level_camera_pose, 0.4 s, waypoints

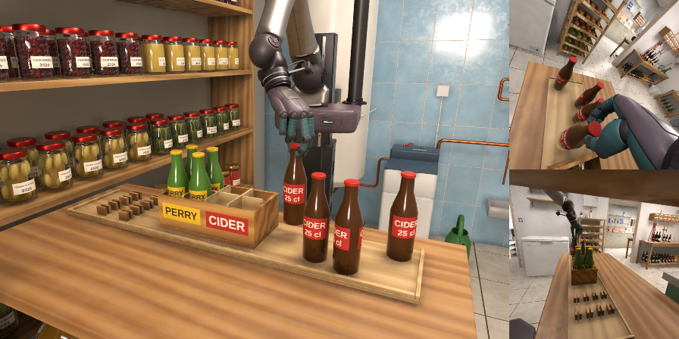R 93 187 794, 0 100 0, 48 0 -88, 20, tips 15 29 124, 24 63 125, 7 64 126, -10 42 56, -22 42 51. Camera 410, 0 28 96, 100 0 0
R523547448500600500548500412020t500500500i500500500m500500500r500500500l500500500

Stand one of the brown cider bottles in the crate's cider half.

R517527451500600500548500412004t501521493i499492497m499487495
